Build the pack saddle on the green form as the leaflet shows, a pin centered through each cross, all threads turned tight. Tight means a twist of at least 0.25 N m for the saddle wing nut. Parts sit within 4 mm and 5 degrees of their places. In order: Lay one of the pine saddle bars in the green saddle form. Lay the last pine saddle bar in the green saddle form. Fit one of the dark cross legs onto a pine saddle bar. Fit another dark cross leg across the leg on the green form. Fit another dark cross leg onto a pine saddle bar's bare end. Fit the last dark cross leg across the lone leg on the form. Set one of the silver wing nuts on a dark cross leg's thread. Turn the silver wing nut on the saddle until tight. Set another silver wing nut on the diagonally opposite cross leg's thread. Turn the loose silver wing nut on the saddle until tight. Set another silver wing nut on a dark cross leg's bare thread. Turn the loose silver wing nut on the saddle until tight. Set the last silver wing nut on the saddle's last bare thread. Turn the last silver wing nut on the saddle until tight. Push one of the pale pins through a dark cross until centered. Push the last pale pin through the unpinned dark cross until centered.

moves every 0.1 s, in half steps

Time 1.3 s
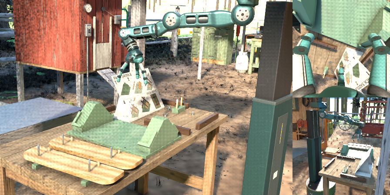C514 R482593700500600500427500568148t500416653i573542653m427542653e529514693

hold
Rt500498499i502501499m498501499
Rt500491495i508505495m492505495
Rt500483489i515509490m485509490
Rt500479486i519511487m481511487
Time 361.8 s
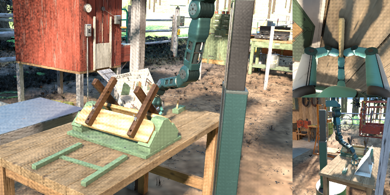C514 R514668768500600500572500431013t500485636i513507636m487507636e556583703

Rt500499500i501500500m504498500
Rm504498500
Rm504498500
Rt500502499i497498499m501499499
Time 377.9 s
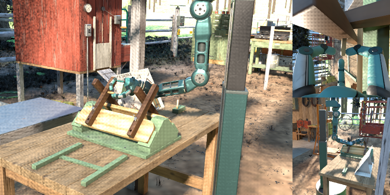C514 R453611687412530463539590481030t500476636i518511635m479512636e569584688

Ri502501501
Ri502501501
hold
Ri501501500
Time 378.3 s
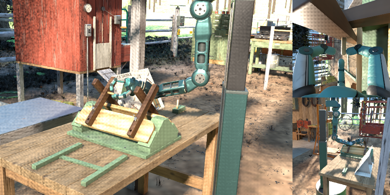C514 R453611687412530463539590481031t500476636i520512636m479512636e569584688

hold
hold
hold
hold
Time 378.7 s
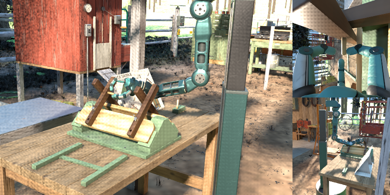C514 R453611687412530463539590481032t500476636i521512636m479512636e570584688

hold
hold
hold
hold
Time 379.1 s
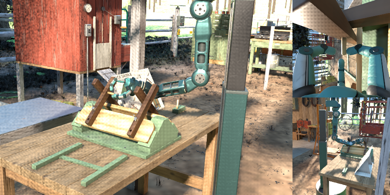C514 R453611687412530463539590481032t500476636i521512636m479512636e570584688

hold
hold
hold
hold
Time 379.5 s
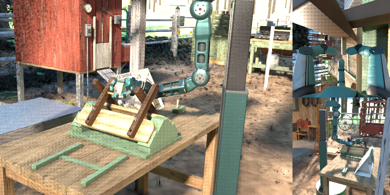C514 R453611687412530463539590481032t500476636i521512636m479512636e570584688

hold
hold
hold
hold
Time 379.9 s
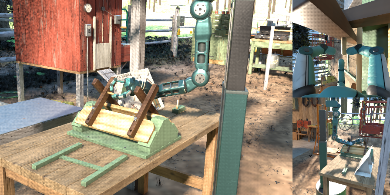C514 R453611687412530463539590481032t500476636i521512636m479512636e570584688

hold
hold
hold
R512502491
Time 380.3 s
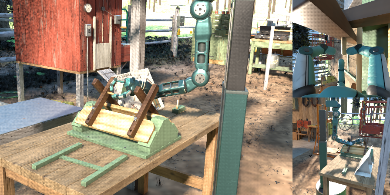C514 R453611687412530463539590481032t500476636i521512636m479512636e570584688

R523504483
R526498480
R521492484
R510482491
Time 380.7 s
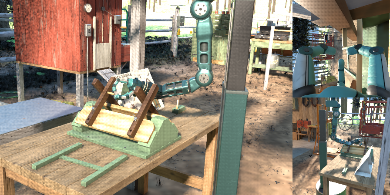C514 R458611684412530463539590481032t500476636i521512636m479512636e574584687

R499480496
R491484501
R490494505
R489500507
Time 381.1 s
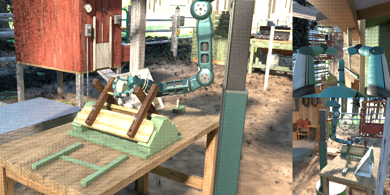C514 R457608683412530463539590481032t500476636i521512636m479512636e575584687

R491500507
R491500507
R491500507
R489500507
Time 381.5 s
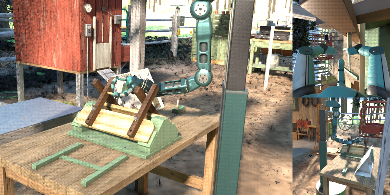C514 R455608685412530463539590481032t500476636i521512636m479512636e573584687

R489500507
R492500506
R494500504
R494500504
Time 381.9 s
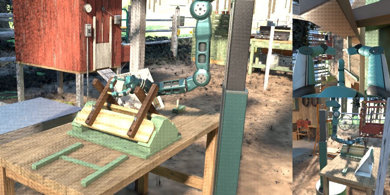C514 R453608686412530463539590481032t500476636i521512636m479512636e571584688

R494500504
R495500502
R497500503
hold
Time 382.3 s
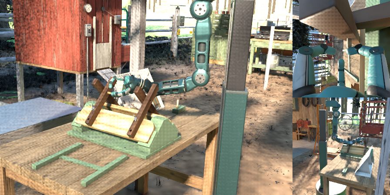C514 R452608687412530463539590481032t500476636i521512636m479512636e570584688

hold
hold
R498500499
R497500501
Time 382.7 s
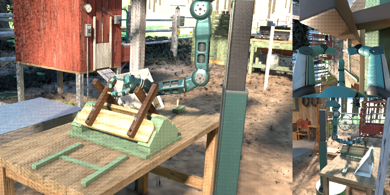C514 R452608687412530463539590481032t500476636i521512636m479512636e570584688

R500500500
R503500499
R506500496
R506500496
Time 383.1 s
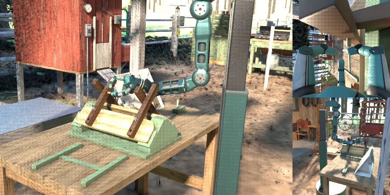C514 R452608687412530463539590481032t500476636i521512636m479512636e570584688

hold
hold
hold
R517498489t500494500i505503500m495503500
R531494477t500490503i510506504m490506504
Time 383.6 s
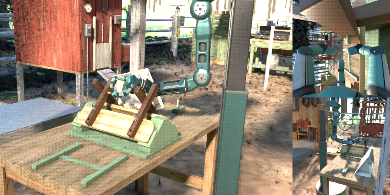C514 R455608685412530463539590481037t500473637i523513636m477513636e571584688

R536472470499496496500t500487509i514508512m486508512
R527442473500494494500t500487513i513507514m487507514
R510408478500494494500t500491511
R495390485502496494500
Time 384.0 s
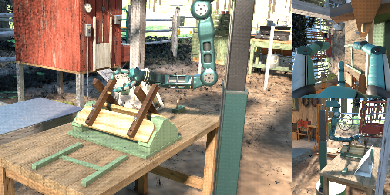C514 R459595680415534460543589483069t500458650i537522650m462522650e580583686

R487386489
R485392488
R486400485499502502500t500499500
R487404483499504504500
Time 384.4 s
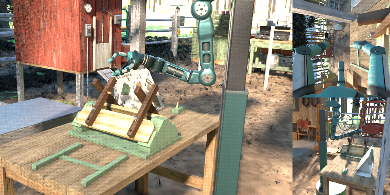C514 R456573677415534461543589483070t500457651i537522651m462522651e578584688

R489410483498504506500
R490422486497504508500
R493440489498504506500
R496466492
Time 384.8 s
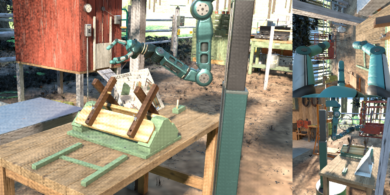C514 R455559675412530463539590481070t500457651i537522651m462522651e573584689

hold
hold
hold
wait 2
R500502500
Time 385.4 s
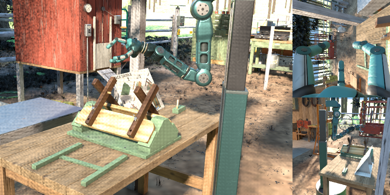C514 R455558674412530463539590481070t500457651i537522651m462522651e572584689

hold
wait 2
Rt500497501i502501501m498501501
Rt500486504i511507504m489507504
Rt500476504i524514504m476514504
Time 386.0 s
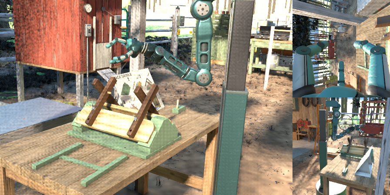C514 R455558674412531463539590481085t500449654i544525654m456525654e572584689

Rt500467501i531518501m470518501
Rt500473498i525514498m475514498
Rt500483497
Rt500492498
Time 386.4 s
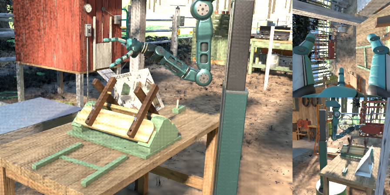C514 R455558674412530463539590481148t500418653i572541653m428542653e572584689

hold
hold
R501502504t500501500
R512512526499504496500t500510500i495497500m505497500
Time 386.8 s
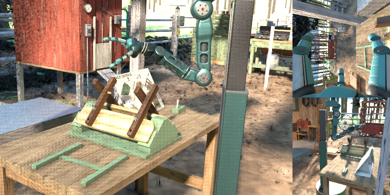C514 R455559675412531463539590481148t500416653i572542653m427542653e572584689

R526522552498508487500t500512500i490494500m510494500
R541532581495514479500t500511499
R552542599495518473500t500508499i491495499m508495499
R557548609494522470500t500505500i491495499m509495499
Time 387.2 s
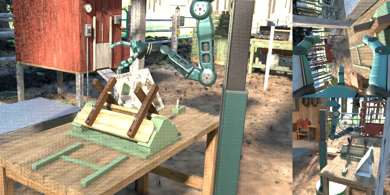C514 R464566692415543471550582474123t500430652i560535653m439535653e578583686

R561548609494524468500t500504500i491495499m509495499
R564550606494528468500t500505500i490494500m510494500
R569552603496530469500t500507500i489494500m511494500
R573552600496530469500t500508500i489494500m511494500
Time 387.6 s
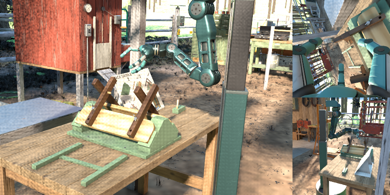C514 R477577714421559484560569460100t500437652i548528652m451528652e579583678

R577552600496530469500t500508500i489494500m511494500
R580552598496532471500t500508500i489494500m511494500
R580554597496532471500t500508500i490494500m510494500
R581552595496532469500t500509500i490494500m510494500
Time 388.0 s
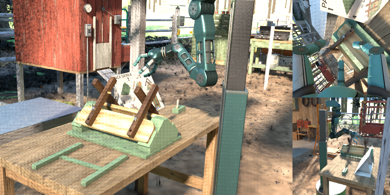C514 R494588734432574497562555444074t500447652i536521652m464521652e574582673

R583552595496532469500t500510500i490494500m510494500
R583550595496532469500t500512500i490494500m510494500
R585550596498532470500t500512500i490494500m510494500
R585548596497532471500t500512500i496498500m504498500
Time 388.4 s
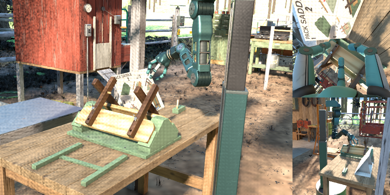C514 R511598753449586508558541429047t500461653i525514652m475514652e568584678

R585548594496532471500t500512500i496498500m504497500
R587548595496530471500t500512500
R588546593497530471500t500506498i490494496m510494496
R588548593497530471500t500501500i499499500m501499500
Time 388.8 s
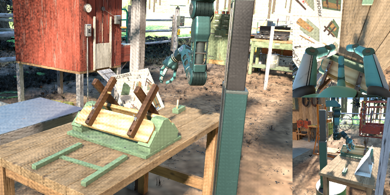C514 R527607770466593513550529418034t500473652i521512652m479512652e564585688

R587548590497528471500t500503499i497498499m503498499
R587550590496528471500t500512496i490494495m510494495
R585554588497528473500t500500501i502501501m498501501
R574562577496524475500t500498501i505503502m495503502
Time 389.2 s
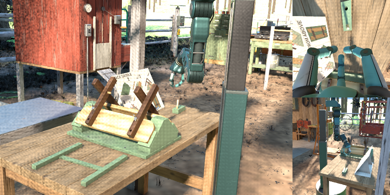C514 R548619790490598514535517408022t500478651i516509650m484509650e563584701

R559568559499520480500t500495503
R534566536500512487500
R514558514
R502536501501500498500
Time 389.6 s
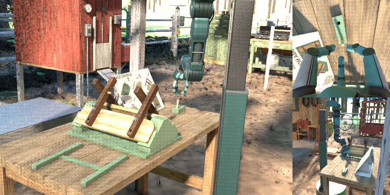C514 R554631797498599513529514405034t500475653i522513652m478513652e563583706

hold
R497502501
hold
hold
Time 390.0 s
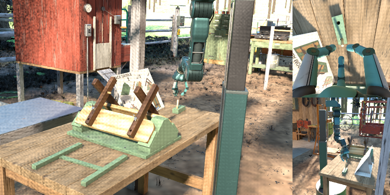C514 R554633797498599514530514405034t500475653i522513652m478513652e563583706

hold
hold
R501498498
hold
R500498500
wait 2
